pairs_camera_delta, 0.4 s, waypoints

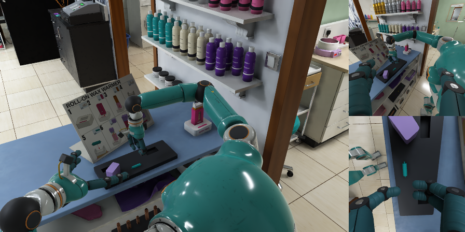R -155 153 1242, 1 85 53, -54 -44 71, 21, tips 0 -20 128, 12 18 129, -12 18 130. L -196 132 744, 39 -24 89, 91 27 -33, 126, tips 0 75 145, 12 -74 147, -12 -74 147. Base. Camera 1752, -1 -84 -54

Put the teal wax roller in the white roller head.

R: position x=-11 y=+48 z=+15 rotation rx=+0.0 ry=+0.5 rz=+0.3 grip=+4 thumb thumb_x=+0 thumb_y=-1 thumb_z=+1 index index_x=+0 index_y=+3 index_z=+2 middle middle_x=+0 middle_y=+3 middle_z=+1 | L: position x=+0 y=+0 z=+0 | base forward=+0 left=+0 turn_left=+0.0
